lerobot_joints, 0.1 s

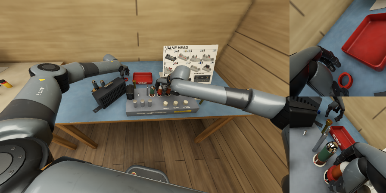R joints 71 52 -79 108 56 -49 43, 596 -5 890, 0 0 -100, 78 63 0, 33, tips 17 21 123, 26 72 125, 6 70 124, -13 40 63. L joints 75 54 -91 63 86 -32 21, 766 308 844, 1 0 -100, -98 18 -1, 54, tips 17 -11 124, 27 -82 125, 6 -81 125, -13 -40 65. Torso joints 605. Camera 127 14 1357, 65 12 -75, 19 -98 0
{"right_j1.pos": 71.4, "right_j2.pos": 51.6, "right_j3.pos": -78.8, "right_j4.pos": 107.7, "right_j5.pos": 55.9, "right_j6.pos": -49.0, "right_j7.pos": 43.3, "right_grip.pos": 35, "right_thumb_x.pos": 16.8, "right_thumb_y.pos": 21.0, "right_thumb_z.pos": 123.3, "right_index_x.pos": 25.8, "right_index_y.pos": 71.6, "right_index_z.pos": 124.6, "right_middle_x.pos": 5.6, "right_middle_y.pos": 70.4, "right_middle_z.pos": 124.4, "right_ring_x.pos": -13.2, "right_ring_y.pos": 40.2, "right_ring_z.pos": 63.3, "left_j1.pos": 74.5, "left_j2.pos": 54.4, "left_j3.pos": -90.6, "left_j4.pos": 63.4, "left_j5.pos": 86.2, "left_j6.pos": -31.9, "left_j7.pos": 20.6, "left_grip.pos": 56, "left_thumb_x.pos": 16.8, "left_thumb_y.pos": -11.1, "left_thumb_z.pos": 123.6, "left_index_x.pos": 26.7, "left_index_y.pos": -81.5, "left_index_z.pos": 124.7, "left_middle_x.pos": 5.6, "left_middle_y.pos": -81.2, "left_middle_z.pos": 125.1, "left_ring_x.pos": -13.2, "left_ring_y.pos": -40.4, "left_ring_z.pos": 65.0, "t1.pos": 605.0}

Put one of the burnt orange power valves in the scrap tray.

{"right_j1.pos": 73.1, "right_j2.pos": 52.8, "right_j3.pos": -77.9, "right_j4.pos": 109.0, "right_j5.pos": 58.2, "right_j6.pos": -50.2, "right_j7.pos": 42.9, "right_grip.pos": 19, "right_thumb_x.pos": 17.8, "right_thumb_y.pos": 38.0, "right_thumb_z.pos": 119.5, "right_index_x.pos": 24.8, "right_index_y.pos": 61.6, "right_index_z.pos": 122.6, "right_middle_x.pos": 5.6, "right_middle_y.pos": 60.4, "right_middle_z.pos": 121.4, "right_ring_x.pos": -13.2, "right_ring_y.pos": 40.2, "right_ring_z.pos": 60.2, "left_j1.pos": 78.2, "left_j2.pos": 59.3, "left_j3.pos": -89.8, "left_j4.pos": 71.3, "left_j5.pos": 83.7, "left_j6.pos": -36.1, "left_j7.pos": 25.3, "left_grip.pos": 48, "left_thumb_x.pos": 16.8, "left_thumb_y.pos": -15.5, "left_thumb_z.pos": 123.5, "left_index_x.pos": 26.7, "left_index_y.pos": -77.6, "left_index_z.pos": 124.8, "left_middle_x.pos": 5.6, "left_middle_y.pos": -76.2, "left_middle_z.pos": 125.1, "left_ring_x.pos": -13.3, "left_ring_y.pos": -40.0, "left_ring_z.pos": 66.4, "t1.pos": 605.2}
